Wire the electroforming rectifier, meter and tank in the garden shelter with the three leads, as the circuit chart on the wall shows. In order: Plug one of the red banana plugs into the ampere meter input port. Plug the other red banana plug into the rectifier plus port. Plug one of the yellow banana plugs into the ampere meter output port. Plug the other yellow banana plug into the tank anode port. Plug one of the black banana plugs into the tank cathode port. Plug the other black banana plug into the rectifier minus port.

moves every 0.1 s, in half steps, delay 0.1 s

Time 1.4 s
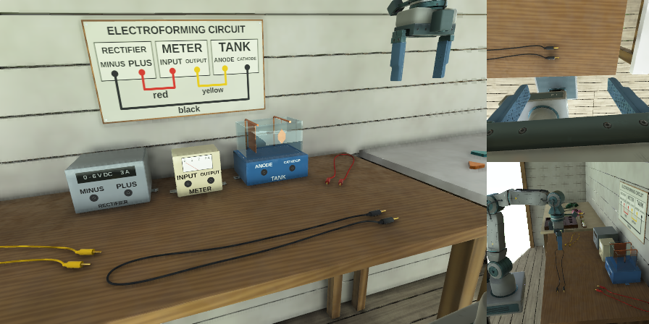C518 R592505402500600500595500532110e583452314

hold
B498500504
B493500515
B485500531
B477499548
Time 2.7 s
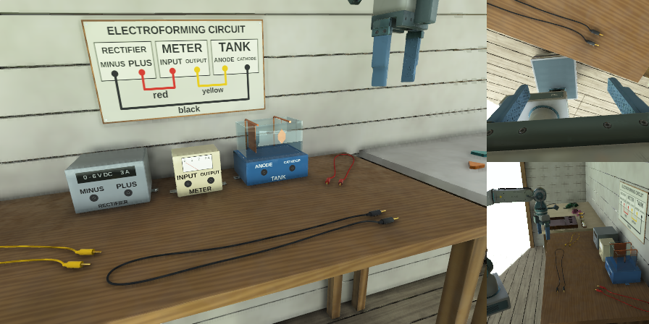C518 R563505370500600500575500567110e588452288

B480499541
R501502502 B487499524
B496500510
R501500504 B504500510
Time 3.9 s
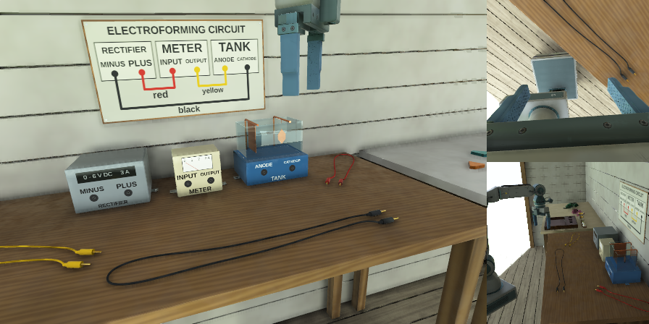C518 R516505354500600500545500590110e574452285

B534502572
B530502563
B524502552
B517501538
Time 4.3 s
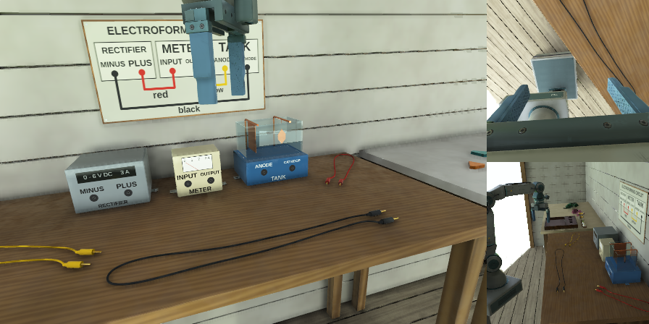C518 R489505343500600500526500596110e559452287

B510501520
R502500503 B504501504
B503501491
B505500478
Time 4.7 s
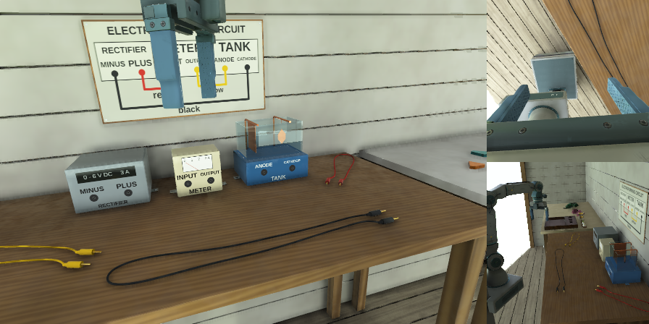C518 R483505339500600500521500598110e553452286

R501500502 B508500466
B511500455
B514500446
B516500437
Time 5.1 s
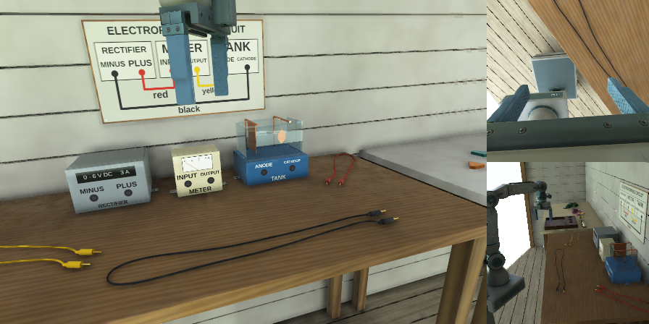C518 R485505347500600500529500596110e551452288

R500500503 B518499429
B520499422
B522499416
B522499413
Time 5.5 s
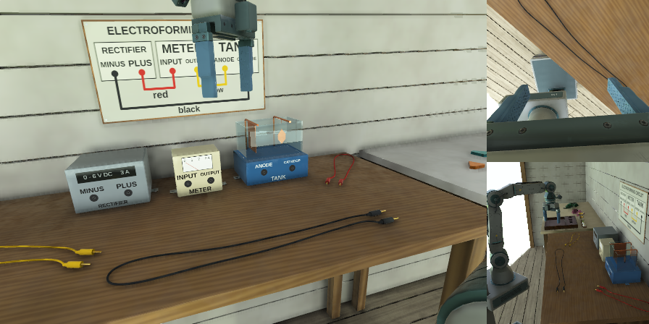C518 R494505367500600500548500588110e547452295

B523498410
B523498410
B522498412
B521498416
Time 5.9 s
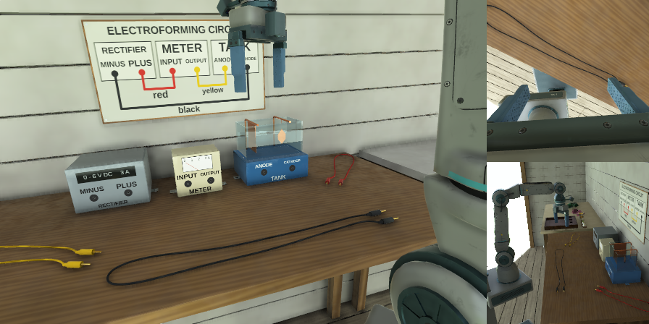C518 R509505386500600500568500574110e543452304

B520498421
B519499428
B517499436
R500500500 B514499445
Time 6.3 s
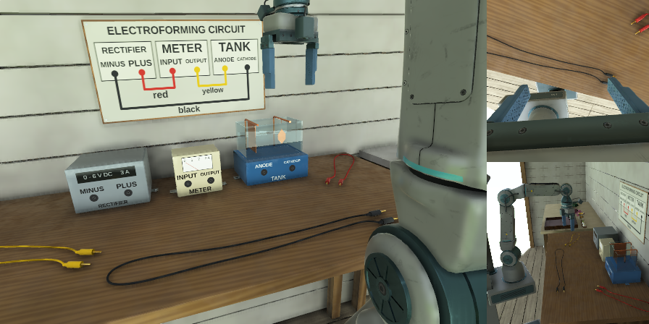C518 R526505400500600500582500558110e542452313

B512499455
B509499467
R499500498 B506500479
hold
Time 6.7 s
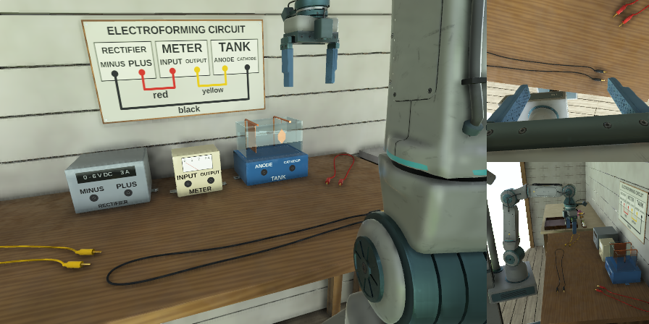C518 R537505407500600500588500548110e542453318

R498498497
hold
hold
hold
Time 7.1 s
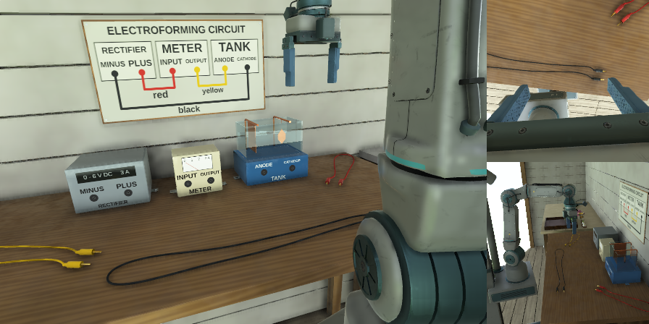C518 R537505407500600500588500547110e542452319

hold
R505512509501488502494
R509524521505476504484
R516538533506464505500
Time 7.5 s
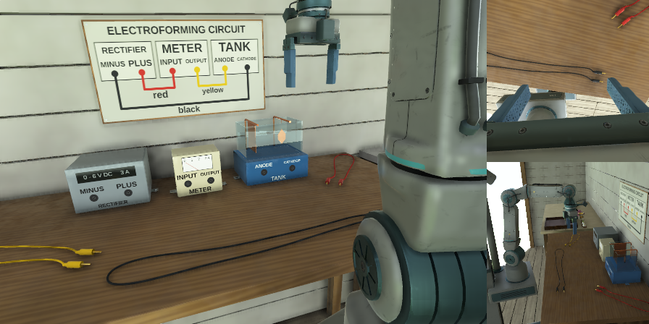C518 R537506407499600501586500552095e542453319

R521544540508454507489
R522550544508448507500
R522552544509448508489
R522552544507448509500
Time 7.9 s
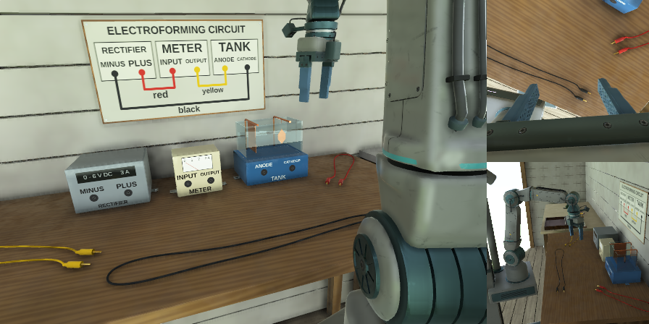C518 R541515416494600505565500576072e543453324

R522552544507448509489
R520552545506448511500
R520552542504448512490
R519550541504448512500
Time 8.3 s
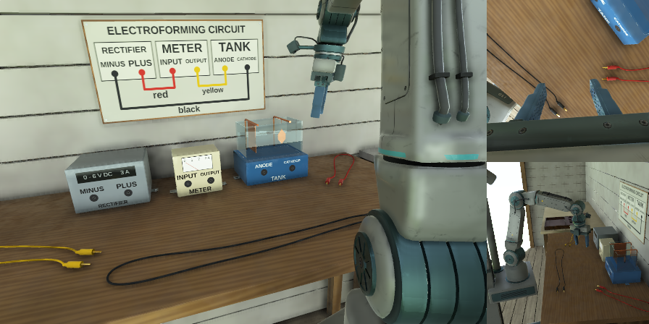C518 R545526424485599505534500594051e545455333

R519550541504446512489
R521550540501446512500
R521552540501448512490
R522552541499448511500
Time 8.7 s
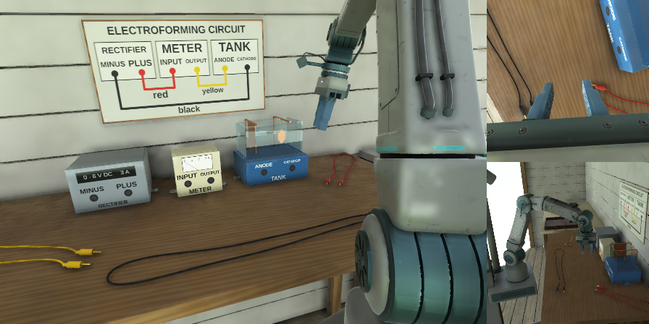C518 R549535431477597500502500600040e549459346

R520552538499448511500
R521552540499446511500
R522552538497448510500
R522550538496448511500
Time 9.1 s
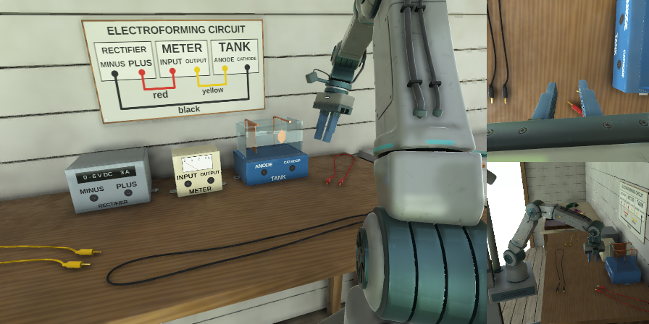C518 R554546440471595488461500592030e556468361

R524552537495448509500
R524552537495448509500
R524550537493448508500
R521546534492452506500
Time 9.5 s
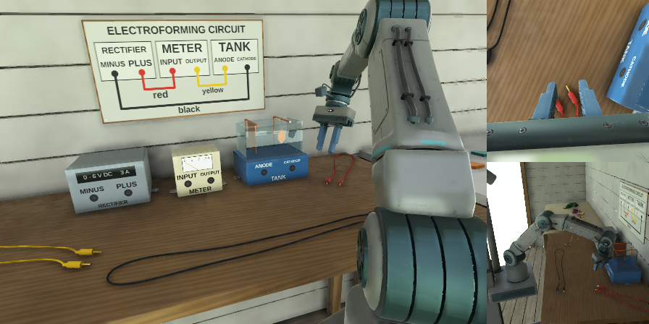C518 R559557448472592473430500572030e562482377

R521542530492458506500
R517536525494466505500
R517530522495472504500
R516528523498484501500
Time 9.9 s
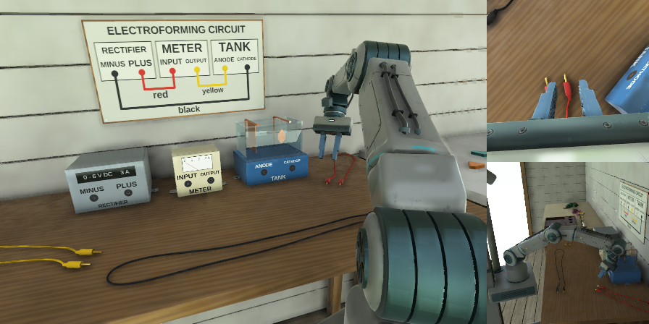C518 R563565454477589461413500550030e564499389

R513526523
R508518514
R504508505
hold
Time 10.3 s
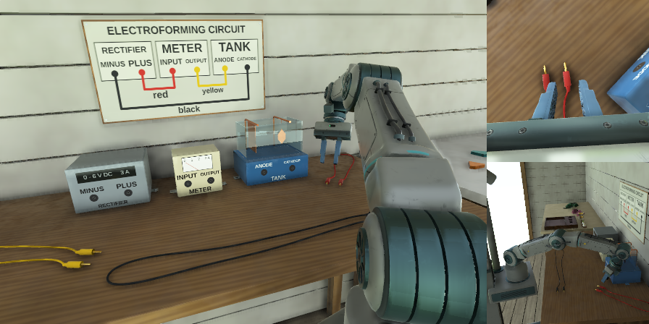C518 R565569458479589460411499546030e564508394

hold
hold
R499520496500496500500
R499540493500494500500
R498550491500492500500
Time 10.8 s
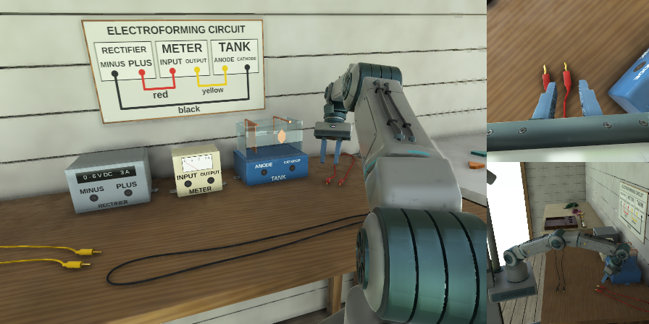C518 R565570457479589460411500545030e564508394

R498544491500494500500
R497536492500496500500
R498530494
R500518497
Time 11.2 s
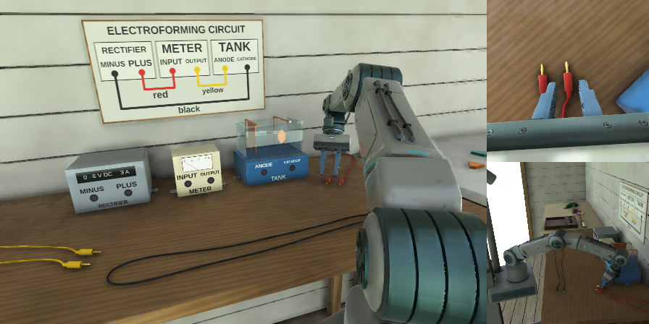C518 R565579455481589459409500541030e564509394

hold
hold
hold
R499500498
R498502497
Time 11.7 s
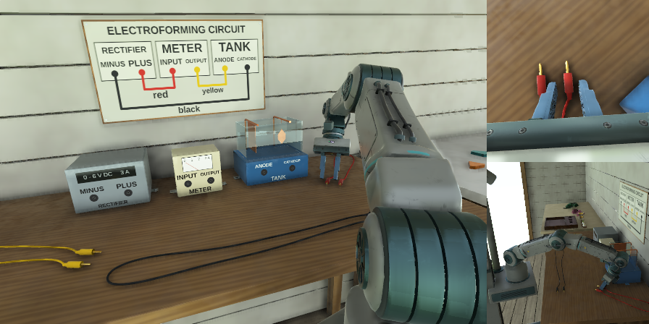C518 R565582455481589459409500541030e564509395

R496506495
R496506495
R495506494
R495504494
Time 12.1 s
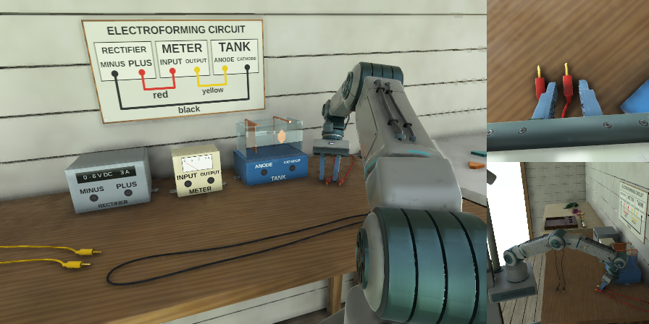C518 R564583454481589459409500541030e564508394

R497506492
R497508492
R500500500
hold
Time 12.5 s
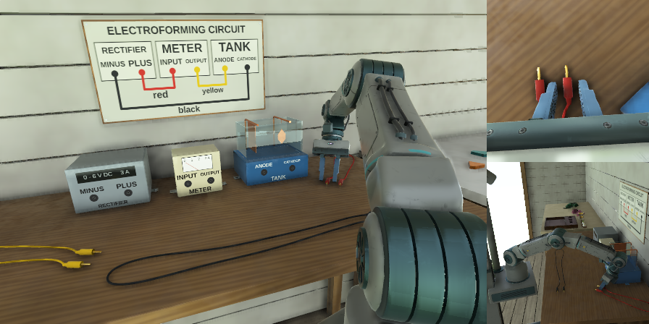C518 R564583454481589459409500541030e564506393

R501500502
hold
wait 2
R500500500500500500470
hold
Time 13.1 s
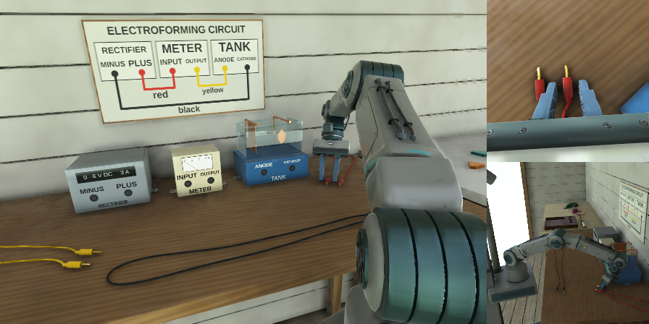C518 R564583454481589459409500541030e564507394

hold
R500502500
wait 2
R494474492500504500500
R484448482500510500500
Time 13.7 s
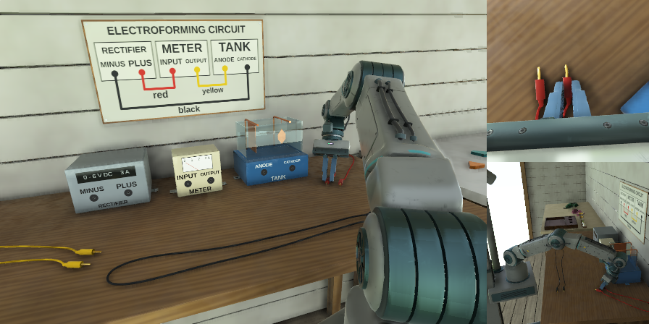C518 R564583454481589459409500541011e564507394

R468430475500526500500
R453436468500544500500
R437448468500554500500
R425458465500556500500
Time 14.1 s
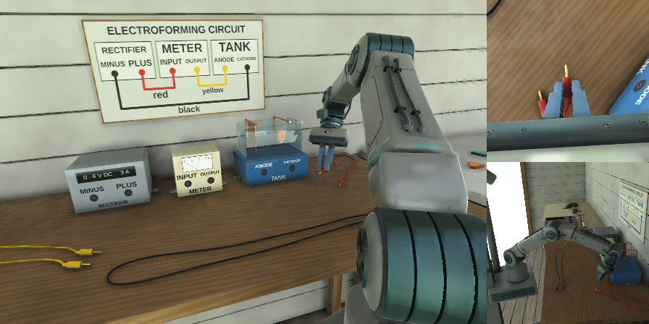C518 R557571449473589464420500560011e564495387

R416474467498556501500
R411486468498558501500
R413494469500558500500
R413496469500558500500
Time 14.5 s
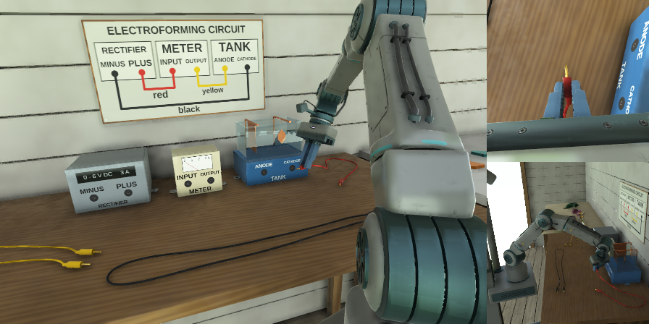C518 R540566442461589477450500586011e559481376

R413498469500556500500
R414498471500556500500
R414498471500556500500
R415498470500556500500
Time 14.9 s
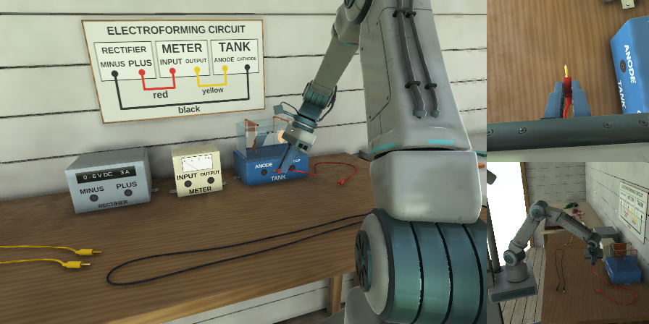C518 R522566436455589494487500599011e552470365

R415500470500556500500
R415500470500556500500
R417500471500556500500
R417498471500558500500
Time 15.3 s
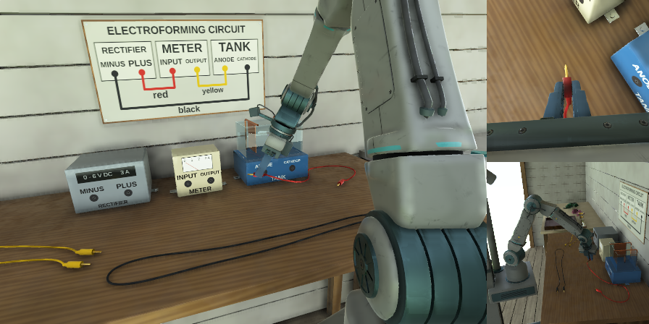C518 R505566430456589512527500596011e544463354

R418498470500558500500
R420500469499556498500
R422502472499554498500
R423502473500554500500
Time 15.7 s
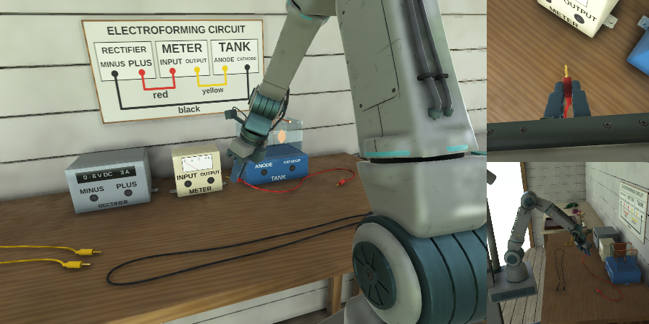C518 R488566424465589528562500579011e535459344

R426504477500552500500
R428506483500550500500
R428512493500550500500e421514483
R430518501500548500500e412522488
